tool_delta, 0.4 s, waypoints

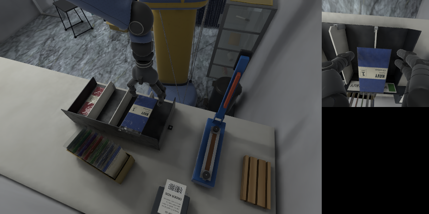R -92 618 455, -5 99 -11, 94 1 -33, 114, tips 0 -69 177, 15 67 178, -15 67 178. Base. Camera 756, -4 84 54, 100 5 0

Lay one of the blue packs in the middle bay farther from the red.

R499498510500500500501t500499500i500500500m500500500 B500500500
